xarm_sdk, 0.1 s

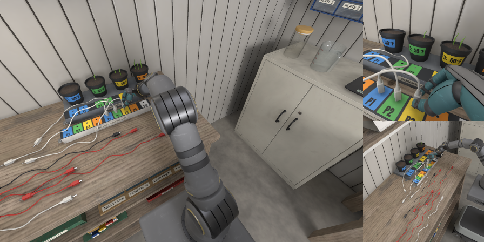R 617 69 61, 1 60 -80, 100 1 1, 0, tips 13 31 104, 14 49 105, 6 38 53. Base. Head -30 49. Camera 7 119 571, 57 -34 -75, -51 -86 0
arm.set_servo_cartesian([617.1, 68.6, 60.6, 179.1, -37.2, 90.9])
arm.set_gripper_position(0)
arm.move_thumb(13.3, 31.0, 104.3)
arm.move_index(13.8, 49.3, 104.8)
arm.move_middle(5.7, 38.0, 53.0)
base.move(0.0, 0.0, 0.0)
head.move(-30.5, 48.7)

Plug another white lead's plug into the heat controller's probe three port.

arm.set_servo_cartesian([615.5, 69.0, 51.5, 179.3, -37.1, 90.8])
arm.move_thumb(17.8, 64.5, 85.3)
arm.move_index(20.0, 17.9, 85.3)
arm.move_middle(5.6, 38.0, 53.0)
base.move(0.0, -0.1, 0.0)
